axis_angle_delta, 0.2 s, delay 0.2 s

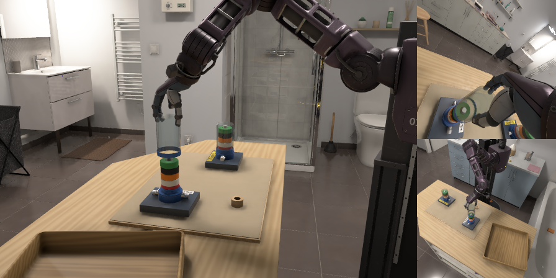R 333 -553 1066, 0 0 -100, -17 -99 0, 52, tips 13 7 104, 20 72 105, 5 72 105, -8 35 48, -18 34 43. Base. Camera 1010 12 1282, -80 -53 -29, -55 83 0

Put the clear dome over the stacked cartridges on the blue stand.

position: -0.1 -0.1 -0.7; gripper: 3.7; thumb: 0.2 2.4 -0.4; index: -0.1 -1.2 -0.1; middle: 0.0 -1.3 -0.2; ring: 0.0 -0.1 0.1; little: 0.0 0.0 0.0
base: 0.0 0.0 0.0
